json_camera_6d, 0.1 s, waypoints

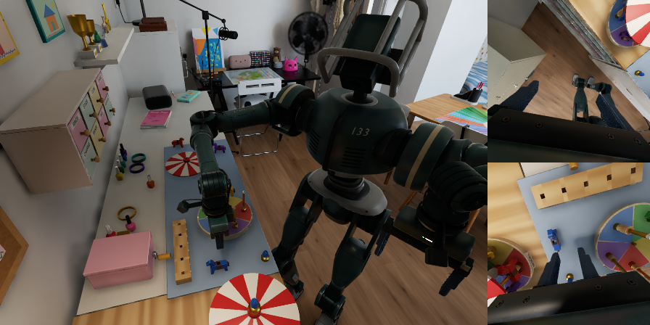R -73 221 778, 1 80 59, -24 -57 78, 35. L 329 207 528, 1 82 58, -70 -41 58, 110. Base. Camera 744, -1 -82 -58
{"right": {"position": [-0.073, 0.221, 0.778], "rotation": [-0.971, 0.149, -0.185, -0.237, -0.575, 0.783], "gripper": 0.035}, "left": {"position": [0.329, 0.207, 0.528], "rotation": [-0.711, 0.410, -0.571, -0.703, -0.406, 0.584], "gripper": 0.110}, "base": [0.000, 0.000, 0.000]}

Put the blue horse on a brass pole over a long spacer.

{"right": {"position": [-0.074, 0.280, 0.777], "rotation": [-0.967, 0.155, -0.202, -0.255, -0.568, 0.783], "gripper": 0.035}, "left": {"position": [0.329, 0.206, 0.528], "rotation": [-0.711, 0.410, -0.571, -0.703, -0.407, 0.583], "gripper": 0.110}, "base": [0.000, 0.000, -0.001]}
